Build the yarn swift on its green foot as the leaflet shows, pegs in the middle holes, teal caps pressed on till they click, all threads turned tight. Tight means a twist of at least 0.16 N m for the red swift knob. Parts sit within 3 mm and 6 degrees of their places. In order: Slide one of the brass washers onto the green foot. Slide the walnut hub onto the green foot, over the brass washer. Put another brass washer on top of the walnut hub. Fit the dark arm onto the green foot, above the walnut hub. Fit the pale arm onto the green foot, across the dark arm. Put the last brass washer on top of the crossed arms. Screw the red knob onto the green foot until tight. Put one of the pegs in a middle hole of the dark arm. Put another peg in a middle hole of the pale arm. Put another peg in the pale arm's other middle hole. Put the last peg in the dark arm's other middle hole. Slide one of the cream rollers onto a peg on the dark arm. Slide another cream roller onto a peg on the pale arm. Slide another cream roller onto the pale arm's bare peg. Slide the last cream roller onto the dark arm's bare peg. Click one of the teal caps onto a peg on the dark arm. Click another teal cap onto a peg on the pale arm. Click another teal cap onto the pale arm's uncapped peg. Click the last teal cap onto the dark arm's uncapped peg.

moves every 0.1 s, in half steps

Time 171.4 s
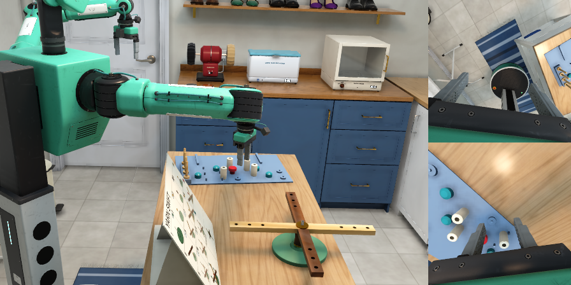C522 R534681654500600501452501412052e529600565 L404601752500600500580500440110e317561744

R465514599500502500500
R470516593
R477524570
R487526543
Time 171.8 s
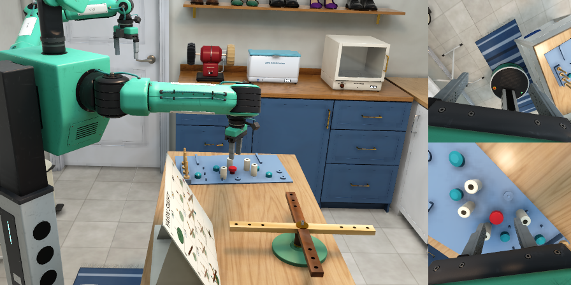C522 R527683673500600501451501413052e530603584 L404601753500600500580500440110e317561744

R497518520
R502510507
hold
hold
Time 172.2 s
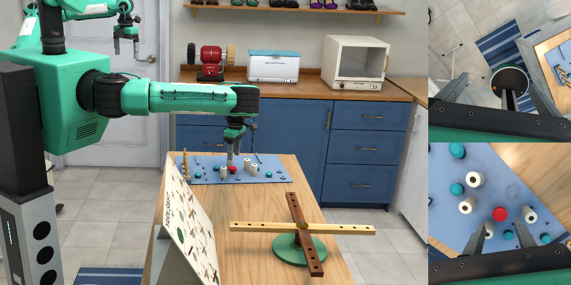C522 R526685675500600501451501413052e529604587 L404601752500600500580500440110e317561744

R502504501500502500500
hold
R504514501500500500500
R504534501
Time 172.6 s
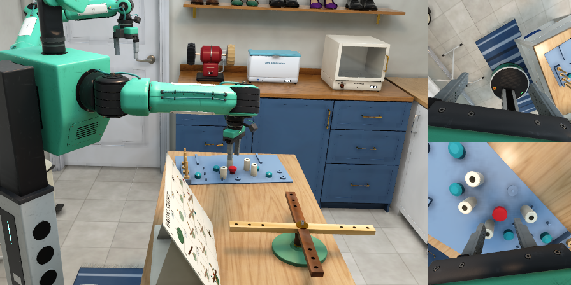C522 R526686675500600501450501413052e529604587 L404601752500600500580500440110e317561744

R503554500
R502562501e498512513
R502558501e498508513
R502548501e498506509
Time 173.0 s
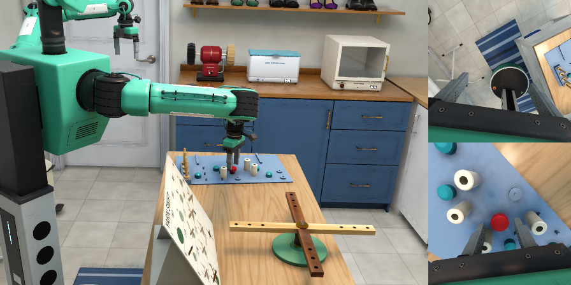C522 R526697675500600501450501413052e529608589 L404601752500600500580500440110e317561744

R503532500e499504504
R504518501e500496500
Re500492503
hold
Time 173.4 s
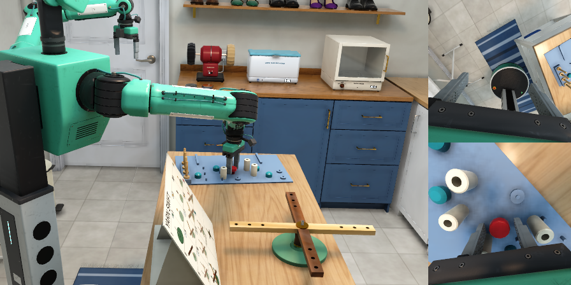C522 R526701675500600501450501413052e529610590 L404601752500600500580500440110e317561744

R502504501500500500460
R502504501500500500460
R503504500500500500461
hold
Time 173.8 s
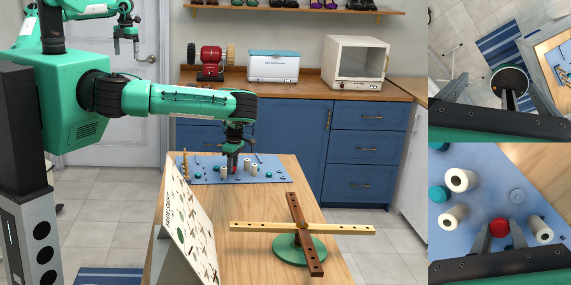C522 R526701675501600501450501413034e529610590 L404601752500600500580500440110e317561744

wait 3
R503504502
R503502502
hold
R502504501
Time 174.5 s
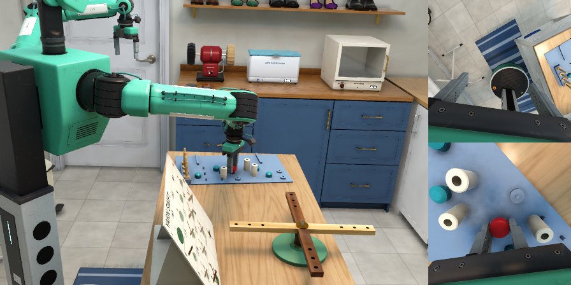C522 R526701675501600501450501413034e529610590 L404601752500600500580500440110e317561744

hold
hold
R506476499
R509450492499498502500
R523440463499494502500
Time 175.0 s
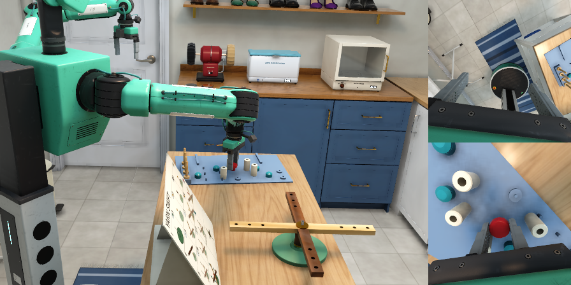C522 R526695674501600501451501413034e529607588 L404601752500600500580500440110e317561744

R536448432500490500500
R548464413502488501500
R552478404499486502500e498474406
R554486403499486502500e493478407
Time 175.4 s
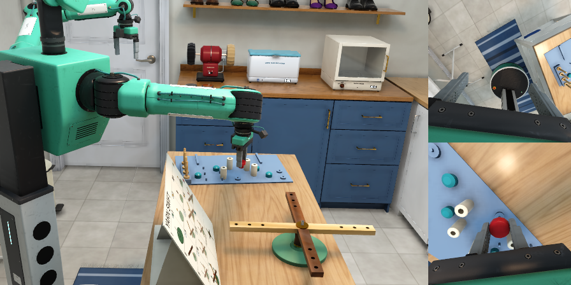C522 R535686657500600502459502409034e530603569 L404601752500600500580500440110e317561744

R554486405499486502500e488480403
R554488403499486502500
R554486403500488500500
R552486401500488500500
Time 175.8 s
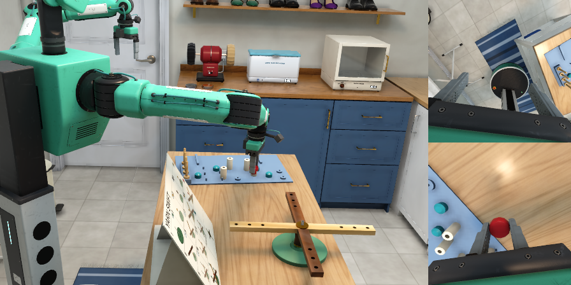C522 R545682636500600502468502405034e526601550 L404601752500600500580500440110e317561744

R553486400499486502500
R552486401497486500500
R549486402498486499500
R546486402500486500500
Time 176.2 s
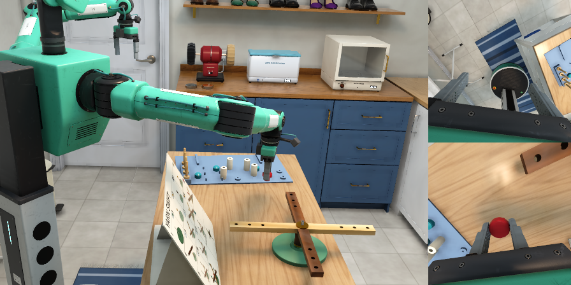C522 R555678614501600501478501402034e520601533 L404601752500600500580500440110e317561744

R544486398499486502500
R541486396499486502500
R540488397500486500500
R537488395500486500500
